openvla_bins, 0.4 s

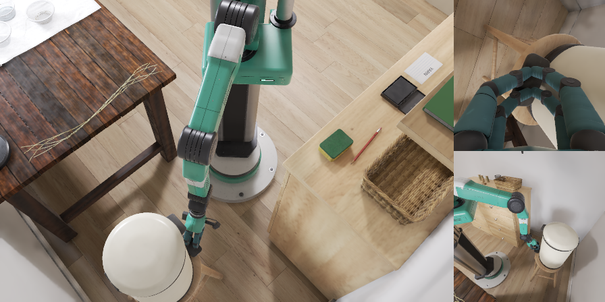R -129 345 1587, -15 81 57, -26 52 -81, 0, tips 18 -3 144, 18 9 147, -18 8 147, -18 -3 144. Camera 2080, 0 -44 -90

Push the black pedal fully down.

128 136 145 128 128 127 0 128 149 114 128 99 104 128 99 103 128 156 106
